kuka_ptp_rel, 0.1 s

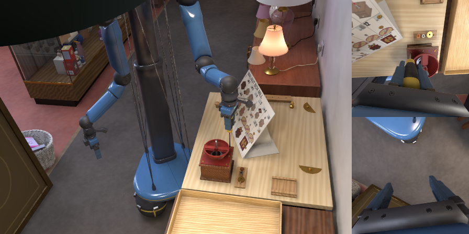R joints 78 -10 71 0 -62 0, 131 -449 726, 0 0 -100, 98 22 0, 94. L joints -3 31 78 0 -109 -134, 611 187 1053, 0 0 -100, 68 -73 1, 30. Torso joints 831. Base. Camera 1761 -362 2111, -76 20 -61, 33 94 -10

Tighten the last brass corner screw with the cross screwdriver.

R: PTP_REL {A1 0.15, A2 0.02, A3 -0.03, A4 0.05, A5 0.01, A6 -0.17}
L: PTP_REL {A1 -0.07, A2 -0.08, A3 0.58, A4 -0.03, A5 -0.45, A6 2.58}
L: GRIP(0.0)
